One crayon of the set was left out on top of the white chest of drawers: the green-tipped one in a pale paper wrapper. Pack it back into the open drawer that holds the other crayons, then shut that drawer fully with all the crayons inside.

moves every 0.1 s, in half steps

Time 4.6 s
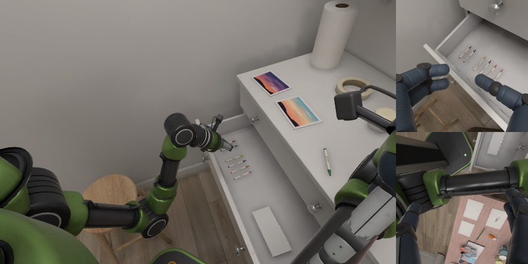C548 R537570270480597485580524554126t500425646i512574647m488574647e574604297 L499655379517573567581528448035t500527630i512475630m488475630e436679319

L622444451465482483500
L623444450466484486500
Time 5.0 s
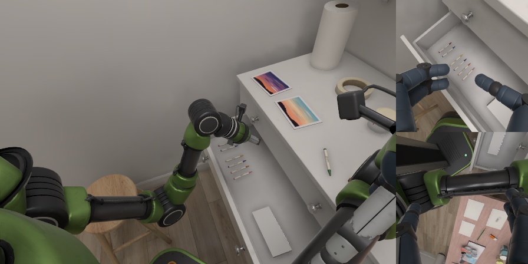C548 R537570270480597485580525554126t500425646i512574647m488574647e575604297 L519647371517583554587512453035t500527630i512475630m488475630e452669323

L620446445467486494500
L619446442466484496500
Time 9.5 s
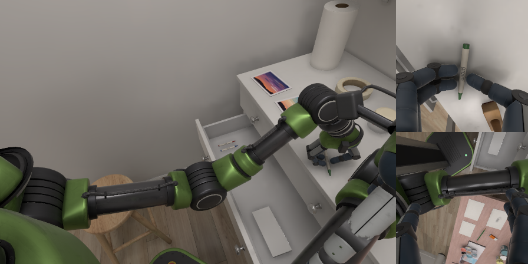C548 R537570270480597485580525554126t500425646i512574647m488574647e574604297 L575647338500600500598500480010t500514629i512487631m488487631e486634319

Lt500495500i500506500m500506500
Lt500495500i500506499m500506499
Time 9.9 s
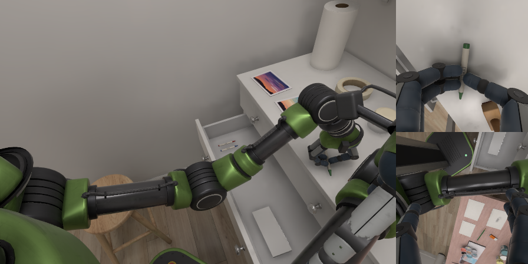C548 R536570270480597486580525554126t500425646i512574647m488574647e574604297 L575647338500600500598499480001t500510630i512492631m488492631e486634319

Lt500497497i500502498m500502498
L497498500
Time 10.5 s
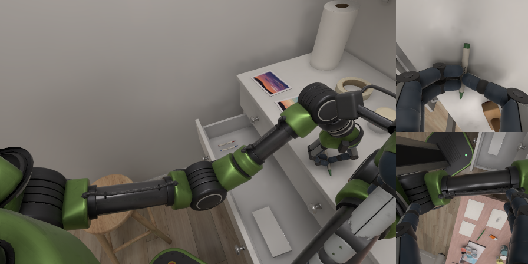C548 R537570270480597485580525554126t500425646i512574647m488574647e574604297 L575647338500600500598500480000t500509629i512493631m488493631e486634319

L498496499t500496498i500504498m500504498
L498494499
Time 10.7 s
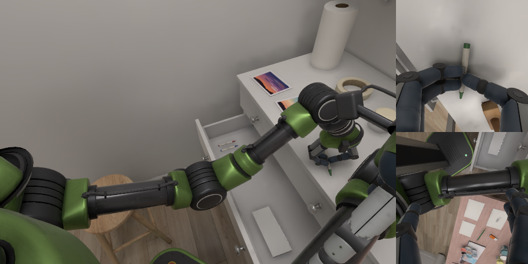C548 R537570270480597485580525554126t500425646i512574647m488574647e574604297 L575647338500600500598500480000t500509629i512493631m488493631e486633319

Lt500495497i500505497m500505497
L498494499
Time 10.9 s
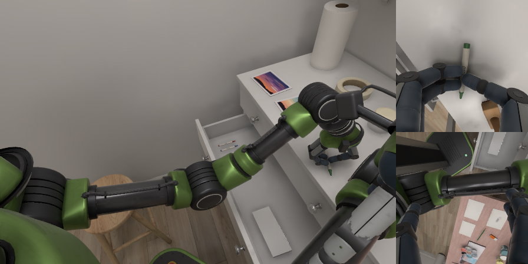C548 R537570270480597486580525554126t500425646i512574647m488574647e574604297 L575646338500600500598500480000t500509629i512493631m488493631e486633319

L497492500t500494497i500506497m500506497
L497484500
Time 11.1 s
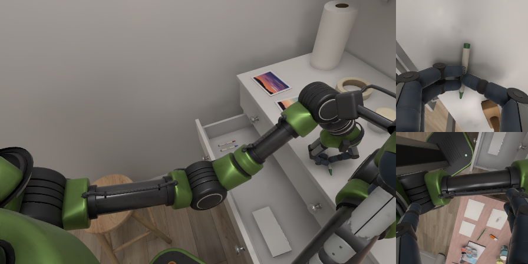C548 R537570270480597486580525554126t500425646i512574647m488574647e574604297 L575646338500600500598500480000t500509629i512493631m488493631e486633319

L496472499t500493496i500507496m500507496
L498452499
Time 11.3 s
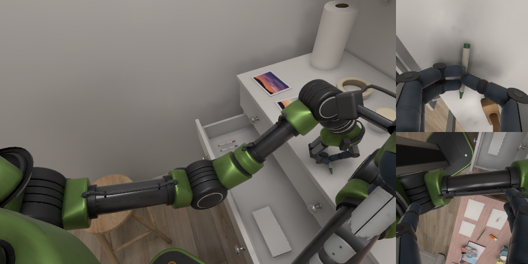C548 R537570270480597486580525554126t500425646i512574647m488574647e574604297 L575644338500600500598500480000t500509629i512493631m488493631e486632319

L498438499t500492495
L498446499
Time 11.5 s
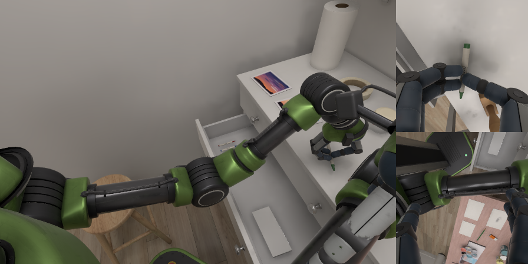C548 R537570270480597486580525554126t500425646i512574647m488574647e574604297 L575639338500600500598499480000t500509629i512493631m488493631e487630319

Lt500491494i500508495m500508495
hold
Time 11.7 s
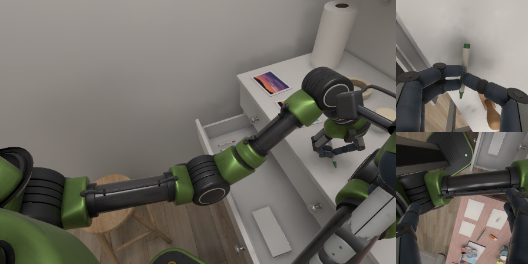C548 R537570270480597486580525554126t500425646i512574647m488574647e574604297 L575637338501600500598499480000t500509629i512493631m488493631e488628319

Lt500490493i500509494m500509494
hold
Lt500489493i500510494m500510494
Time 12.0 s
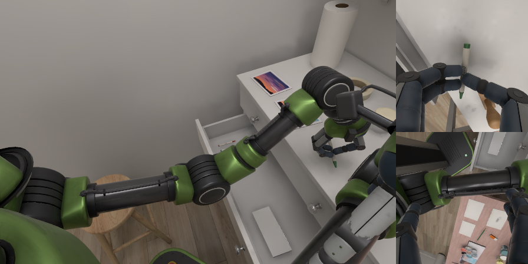C548 R537570270480597485580525554126t500425646i512574647m488574647e574604297 L575636338500600500598500480000t500509629i512493631m488493631e488627319

L497498500
L498500513496504492500t500488492i500511493m500511493
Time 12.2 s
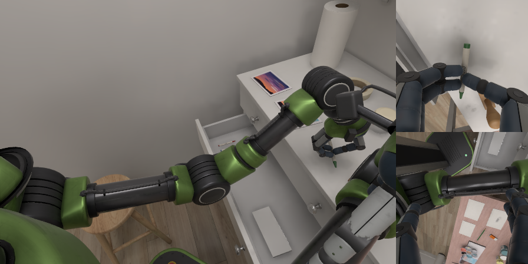C548 R537570270480597486580525554126t500425646i512574647m488574647e574604297 L575636338501600500598499480000t500509629i512493631m488493631e488627319

L501500530492508484500
L503502551487510474500t500487491
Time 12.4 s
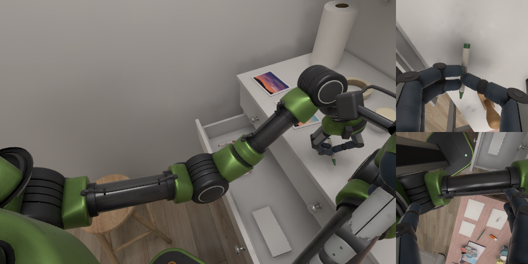C548 R537570270480597486580525554126t500425646i512574647m488574647e574604297 L576636340505600497597494478000t500509629i512493631m488493631e487628321

L504502567483512466500
L502500577482512460500t500486490i500512492m500512492
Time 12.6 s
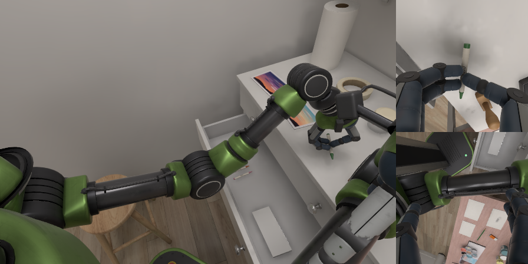C548 R537570270480597486580525554126t500425646i512574647m488574647e574604297 L576637346514599492596484475000t500509629i512493631m488493631e485630325

L500494580482510456500
L497492581485506452500
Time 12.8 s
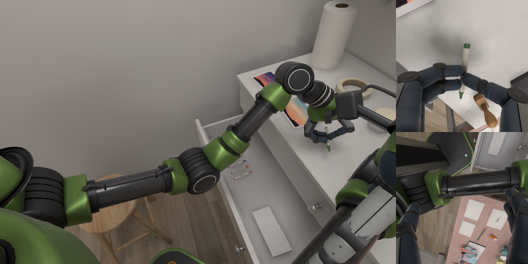C548 R537570270480597486580525554126t500425646i512574647m488574647e574604297 L577637352525596487592472474000t500509629i512493631m488493631e482633330

L495488580486504451500
L491484579488500450500
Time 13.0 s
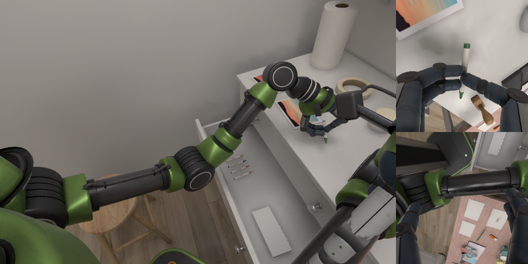C548 R537570270480597486580525554126t500425646i512574647m488574647e574604297 L577636358538591483587459474000t500509629i512493631m488493631e478636334

L488482577491496450500
L481480575493494451500
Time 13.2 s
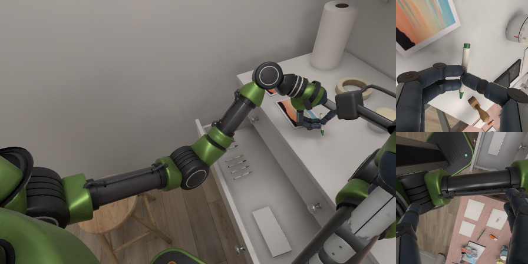C548 R537570270480597486580525554126t500425646i512574647m488574647e574604297 L577634363547586481583450476000t500509629i512493631m488493631e474640338

L477478574494490449500
L473476574496488451500
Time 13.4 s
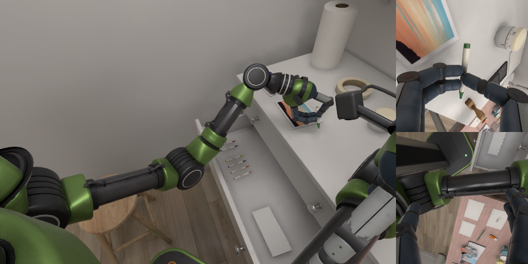C548 R537570270480597486580525554126t500425646i512574647m488574647e574604297 L575632370561577481574436479000t500509629i512493631m488493631e469643340

L471476573497484452500
L466476569499480453500
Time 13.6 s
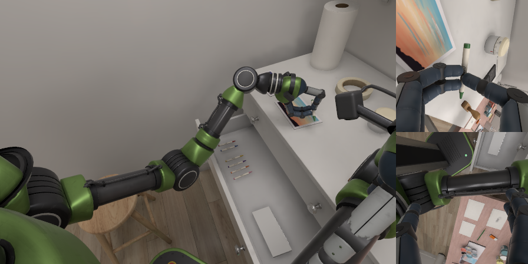C548 R536570270480597486580525554126t500425646i512574647m488574647e574604297 L574630376572568484566427483000t500509629i512493631m488493631e465648341

L462478568501476454500
L457480565501474457500
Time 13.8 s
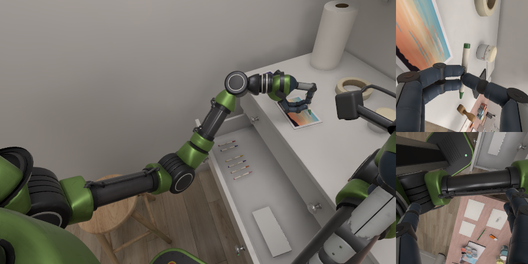C548 R537570270480597486580525554126t500425646i512574647m488574647e574604297 L572629381578561487559421486000t500509629i512493631m488493631e461652342

L453482563503472458500
L450482560503470461500
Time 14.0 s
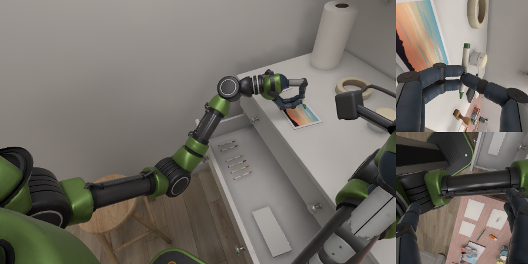C548 R536570270480597486580525554126t500425646i512574647m488574647e574604297 L568627387587549495548413490000t500509629i512493631m488493631e456656341

L447484558504466463500
L442488555503464465500
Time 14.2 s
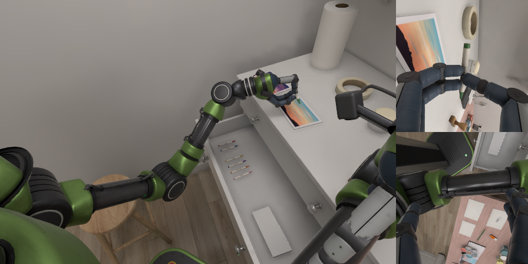C548 R537570270480597486580525554126t500425646i512574647m488574647e574604297 L564625392592540504540409493000t500509629i512493631m488493631e452661339

L441492549504462466500
L436494546503460468500
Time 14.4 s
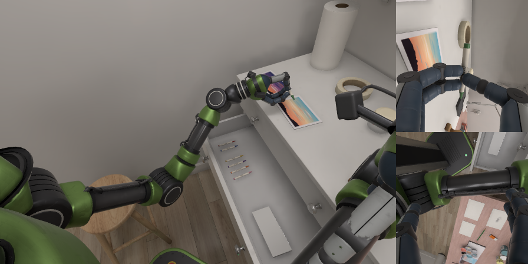C548 R537570270480597486580525554126t500425646i512574647m488574647e574604297 L559625396594531514532405496000t500509629i512493631m488493631e448665337

L433498543504458471500
L431500539501456474500
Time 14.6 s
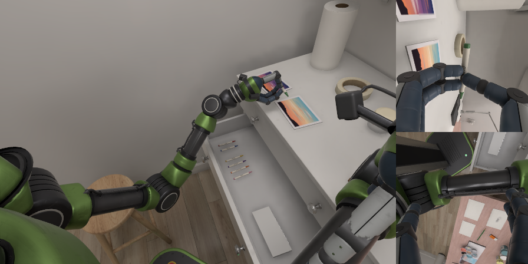C548 R537570270480597486580525554126t500425646i512574647m488574647e574604297 L554624400594524525525403499000t500509629i512493631m488493631e445669334

L429504535502454477500
L428508533499452480500
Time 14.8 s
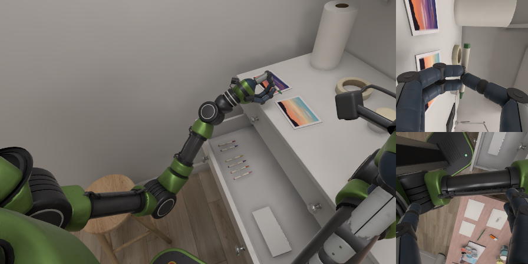C548 R537570270480597485580525554126t500425646i512574647m488574647e574604297 L549625403591518536519402502000t500509629i512493631m488493631e441673330

L425512530498452482500
L423516529497452483500
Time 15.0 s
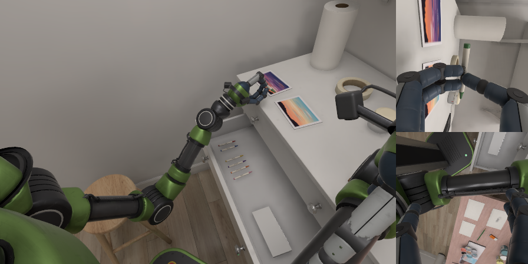C548 R537570270480597486580525554126t500425646i512574647m488574647e574604297 L543626406587514548514401504000t500509629i512493631m488493631e438676327

L423520526493452485500
L424524525492452487500
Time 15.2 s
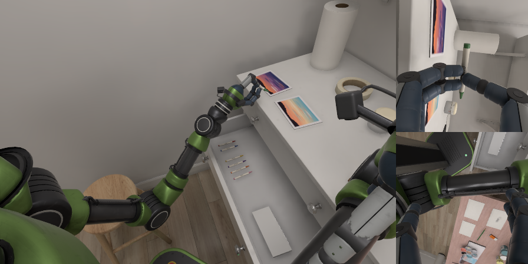C548 R536570270480597485580525554126t500425646i512574647m488574647e574604297 L537627409580511559509401507000t500509629i512493631m488493631e435678323

L424528525488452489500
L425534523486452492500
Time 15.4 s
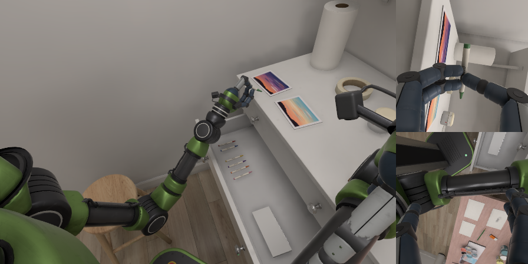C548 R537570270480597485580525554126t500425646i512574647m488574647e574604297 L531630411572511568504401511000t500509629i512493631m488493631e433680320

L427542524482452495500
L432550523478454497500
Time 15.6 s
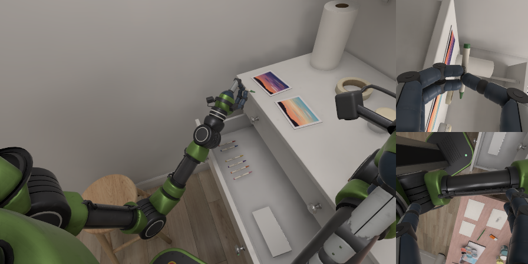C548 R536570270480597485580525554126t500425646i512574647m488574647e574604297 L525633413563514576501401517000t500509629i512493631m488493631e431681317

L437558524475454497500
L442566523472456498500
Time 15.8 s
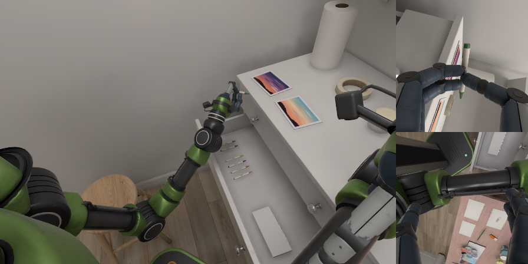C548 R536570270480597485580525554126t500425646i512574647m488574647e574604297 L520638416553519582498403523000t500509629i512493631m488493631e431682316

L449572523470458498500
L455578522466462500500
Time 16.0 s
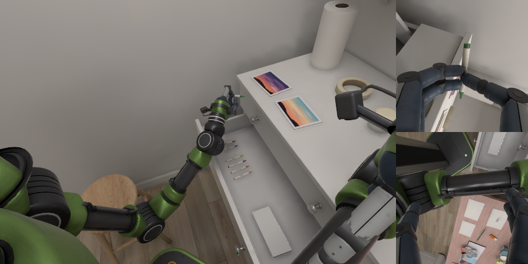C548 R537570270480597485580525554126t500425646i512574647m488574647e574604297 L516644418544525586494405531000t500509629i512493631m488493631e431682315

L461582521464464502500
L467586519462468502500
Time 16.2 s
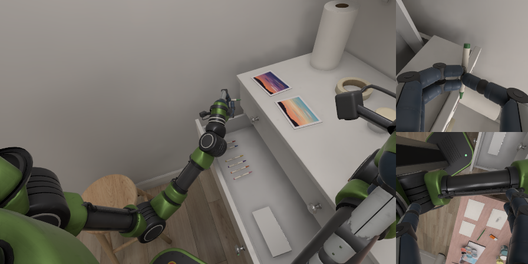C548 R537570270480597485580525554126t500425646i512574647m488574647e574604297 L512651420536534587491409539000t500509629i512493631m488493631e431682315

L474590516461470504500
L479592512458472504500
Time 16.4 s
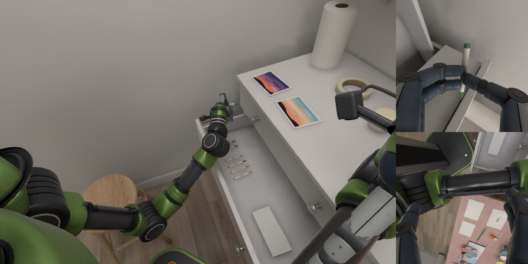C548 R537570270480597486580525554126t500425646i512574647m488574647e574604297 L510659421528544585489413548000t500509629i512493631m488493631e433681315

L483592510457474506500
L488590506454476507500
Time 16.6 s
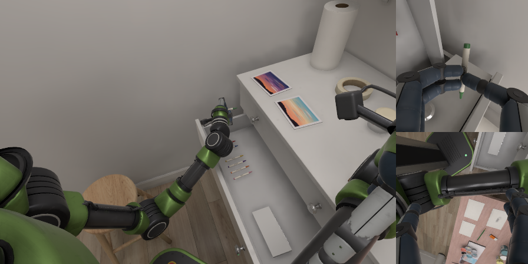C548 R537570270480597486580525554126t500425646i512574647m488574647e574604297 L509666422522554581486419557000t500509629i512493631m488493631e434681317

L492588501454478507500
L495586497454480507500t500486491i500513491m500513491
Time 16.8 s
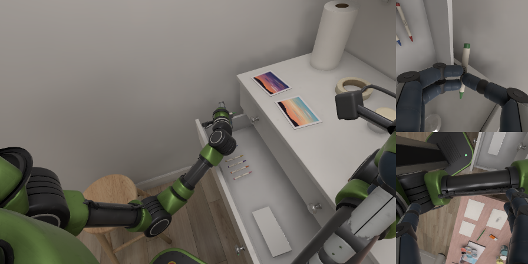C548 R537570270480597486580525554126t500425646i512574647m488574647e574604297 L508674422516564575484427566000t500509629i512493631m488493631e437679318

L497584493453482508500
L500578490453484508500
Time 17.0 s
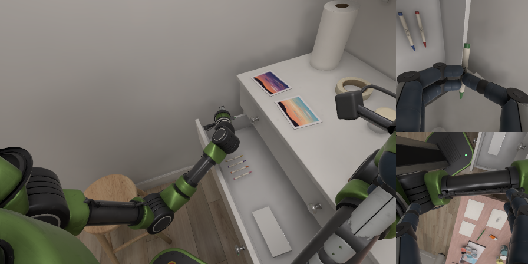C548 R537570270480597486580525554126t500425646i512574647m488574647e574604297 L508681421511574567482435574000t500509629i512493631m488493631e439678320

L502574487451484507500
L503570482451486507500
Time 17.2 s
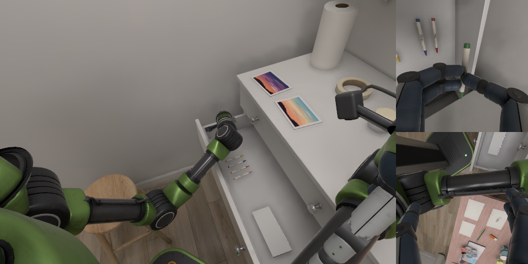C548 R537570270480597486580525554126t500425646i512574647m488574647e574604297 L508687420507582557480445581000t500509629i512493631m488493631e442676322

L505564479451488507500
L506558475451490507500
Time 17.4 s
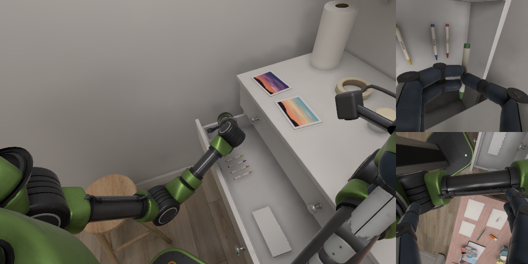C548 R537570270480597486580525554126t500425646i512574647m488574647e574604297 L509693418503589546478456587000t500509629i512493631m488493631e444673325

L507552473449490506500
L508546471451492504500
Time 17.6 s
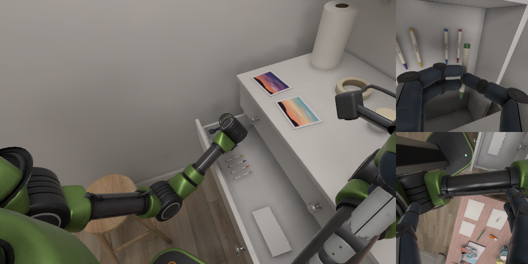C548 R537570270480597486580525554126t500425646i512574647m488574647e574604297 L509697416501594533476468592000t500509629i512493631m488493631e447671328

L507538469451492504500
L508530464451494504500
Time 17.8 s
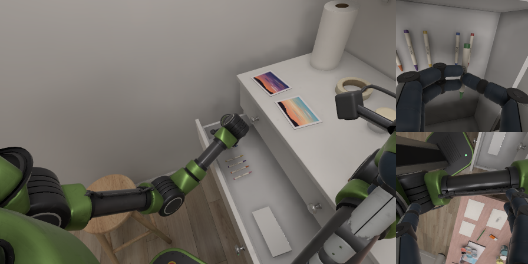C548 R537570270480597486580525554126t500425646i512574647m488574647e574604297 L510700414499597524475477594000t500509629i512493631m488493631e449668330

L508524464451494504500
L507516466456496503500
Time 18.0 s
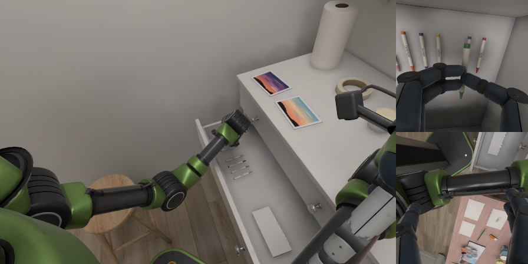C548 R537570270480597486580525554126t500425646i512574647m488574647e574604297 L511703410497600507473493596000t500509629i512493631m488493631e452665333

L507510473464496502500
L503504482477498501500
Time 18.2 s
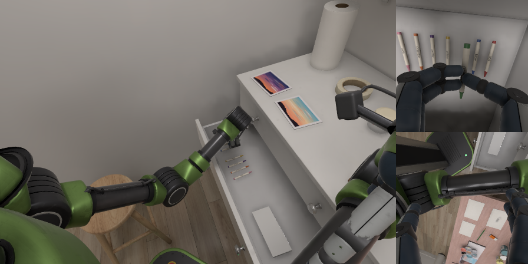C548 R537570270480597486580525554126t500425646i512574647m488574647e574604297 L512704407496600497472502596000t500509629i512493631m488493631e453662336

L500500490487500501500
hold
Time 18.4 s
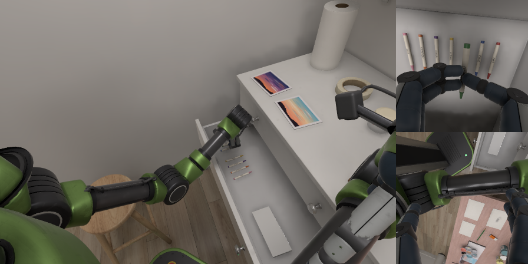C548 R537570270480597486580525554126t500425646i512574647m488574647e574604297 L512704406496600494472505596000t500509629i512493631m488493631e454661337

hold
hold
hold
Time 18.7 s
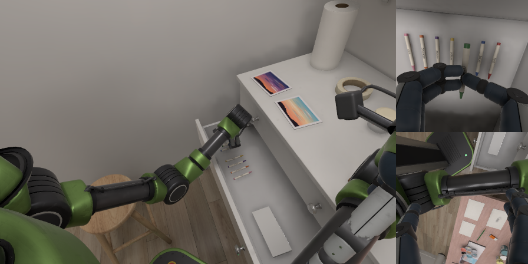C548 R537570270480597486580525554126t500425646i512574647m488574647e574604297 L512704406496600493472505596000t500509629i512493631m488493631e454661337

R498508499e498512503 L498508499e502506501
R497522498e498526503 L498522499e502520501
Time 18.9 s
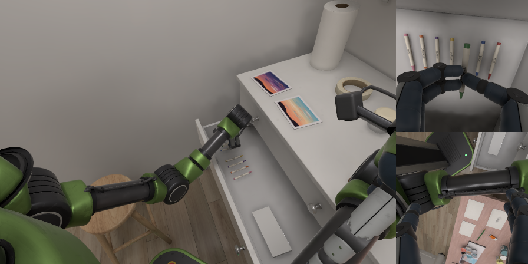C548 R537570270480597485580525554126t500425646i512574647m488574647e574604297 L512705406496600494472505596000t500509629i512493631m488493631e454661337

R497536500e498540503 L498536499e502534501
R497536500e498540503 L498536499e503536502
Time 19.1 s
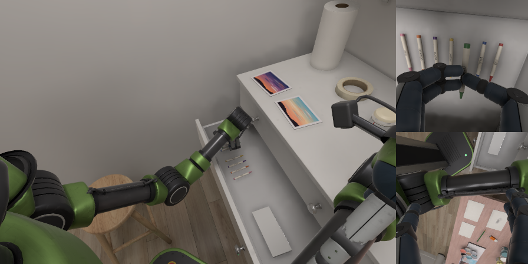C548 R537574270480597486580525554126t500425646i512574647m488574647e574607297 L512708406496600493472505596000t500509629i512493631m488493631e454664337

R497524500 L500524500e502526504
hold
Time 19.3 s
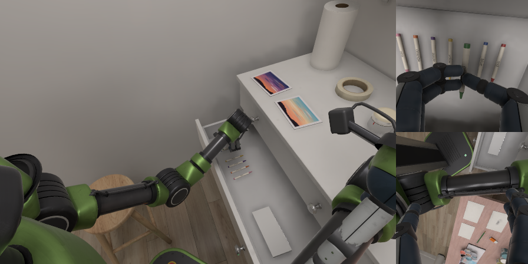C548 R537576270480597485580525554126t500425646i512574647m488574647e574610297 L512710406496600493472505596000t500509629i512493631m488493631e454667337

hold
hold
hold
